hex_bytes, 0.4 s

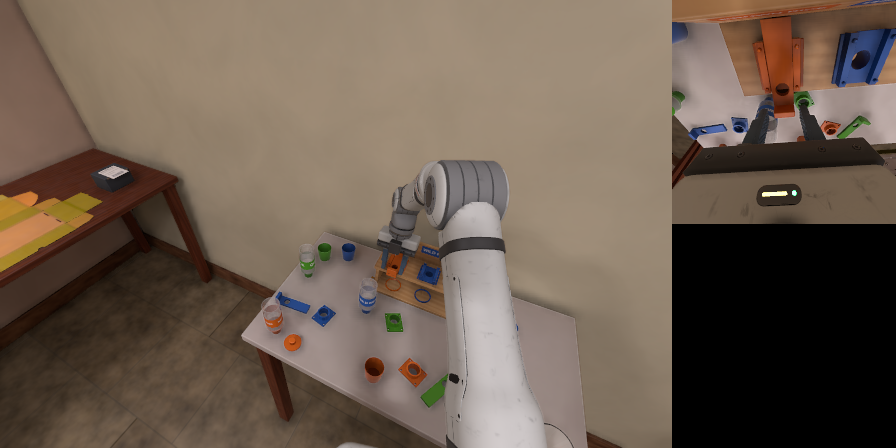R 171 697 617, -8 98 -16, 89 0 -45, 44. Base. Camera 856, 0 65 76, 100 0 0

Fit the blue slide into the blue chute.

6CA60F72485B84DA4C8B8800800800
